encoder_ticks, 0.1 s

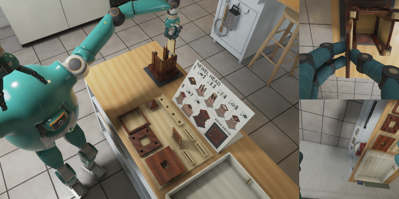R joints 162 53 -61 96 -40 115 -172, 209 -54 566, 26 0 -96, 0 100 0, 126, tips 0 -75 146, 12 74 147, -12 74 147. L joints 83 121 -80 52 -70 93 -157, 220 791 278, 0 7 -100, -34 -94 -6, 0, tips 0 7 145, 12 -10 146, -12 -9 147. Torso joints 450. Base. Camera 853 -165 1194, -39 46 -80, 77 64 0
3893,2655,1352,3139,1596,3360,86,126,0,-75,146,12,74,147,-12,74,147,2995,3424,1136,2641,1251,3108,260,0,0,7,145,12,-10,146,-12,-9,147,450,0,0,2048

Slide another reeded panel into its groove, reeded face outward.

3893,2655,1352,3139,1596,3360,86,126,0,-75,146,12,74,147,-12,74,147,2988,3429,1098,2665,1281,3069,265,0,0,-15,133,12,8,137,-12,15,134,450,0,0,2048
